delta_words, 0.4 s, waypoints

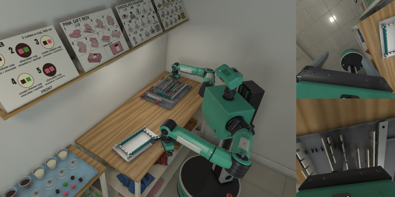R 314 1298 2079, 0 100 1, 83 0 -57, 15. L 124 1009 845, 0 100 0, -25 0 97, 110. Base. Camera 1329, 1 59 81, 100 -2 0

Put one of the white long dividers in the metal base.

R right 1 away 1 close 15 L right 0 tipaway 0 B500500500
